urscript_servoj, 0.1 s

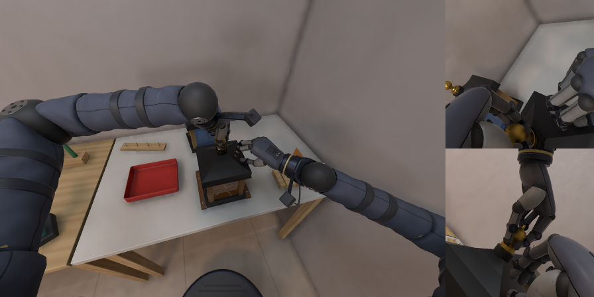R joints 36 58 -50 133 29 -22 36, 470 -61 217, 46 54 -70, 45 54 71, 11, tips 15 34 124, 23 60 125, 7 60 125, -10 40 66, -21 39 60. L joints 97 26 -83 116 64 -86 75, 487 2 259, 1 0 -100, -97 26 -1, 6, tips 15 -35 123, 22 -54 124, 6 -59 125, -10 -40 62, -21 -39 56. Torso joints 696. Base. Head 0 45. Camera 131 0 590, 71 0 -70, 0 -100 0
servoj([0.6304, 1.0165, -0.8804, 2.3213, 0.5026, -0.3843, 0.6211]) # right
rq_move(225) # right
set_thumb([0.015, 0.034, 0.124]) # right
set_index([0.023, 0.060, 0.125]) # right
set_middle([0.007, 0.060, 0.125]) # right
set_ring([-0.010, 0.040, 0.066]) # right
set_little([-0.021, 0.039, 0.060]) # right
servoj([1.6924, 0.4572, -1.4492, 2.0244, 1.1114, -1.5067, 1.3059]) # left
rq_move(239) # left
set_thumb([0.015, -0.035, 0.123]) # left
set_index([0.022, -0.054, 0.124]) # left
set_middle([0.006, -0.059, 0.125]) # left
set_ring([-0.010, -0.040, 0.062]) # left
set_little([-0.021, -0.039, 0.056]) # left
set_torso([0.696])
set_base([0.000, 0.000, 0.0000])
set_head([0.0009, 0.7820])

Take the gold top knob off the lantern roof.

servoj([0.6273, 1.0124, -0.8864, 2.3155, 0.5020, -0.3843, 0.6191]) # right
rq_move(194) # right
set_thumb([0.018, 0.022, 0.127]) # right
set_ring([-0.010, 0.040, 0.067]) # right
servoj([1.6933, 0.4563, -1.4441, 2.0091, 1.1300, -1.5077, 1.2953]) # left
rq_move(255) # left
set_thumb([0.022, -0.080, 0.094]) # left
set_index([0.019, -0.033, 0.113]) # left
set_middle([0.004, -0.033, 0.109]) # left
set_ring([-0.010, -0.040, 0.059]) # left
set_little([-0.021, -0.039, 0.053]) # left
set_base([0.000, 0.000, 0.0001])
set_head([0.0016, 0.7830])
